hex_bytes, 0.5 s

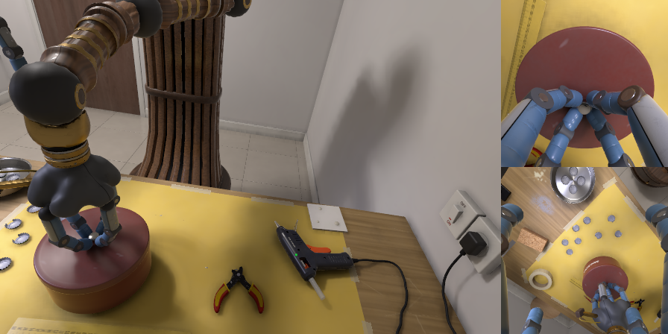R -483 180 492, 0 100 0, 100 0 -8, 195, tips 0 -110 179, 109 0 179, 0 109 179, -109 0 179. L -248 450 355, 0 100 0, -93 0 38, 15, tips 0 17 178, 17 0 179, 0 -18 179, -18 0 179. Camera 559, 7 58 81, 99 -13 0

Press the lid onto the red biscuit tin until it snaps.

8057FD7FC800800800000800800800800800800800800800800800800802800845800800800E8D8008A785D91881389A8096E389B6E681489A
